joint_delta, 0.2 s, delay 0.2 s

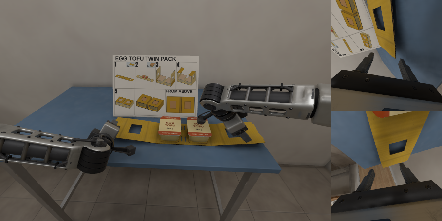R joints 96 21 -107 83 64 -105 142, 540 -209 82, 25 -65 -72, 97 21 15, 70. L joints 89 54 -119 126 6 -87 167, 497 275 57, 85 34 -41, -53 45 -72, 70. Torso joints 324. Base. Camera 128 11 417, 83 11 -55, 13 -99 0

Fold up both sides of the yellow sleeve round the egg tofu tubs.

R503730455777254677571500 L501499500499502499500500 B500500500
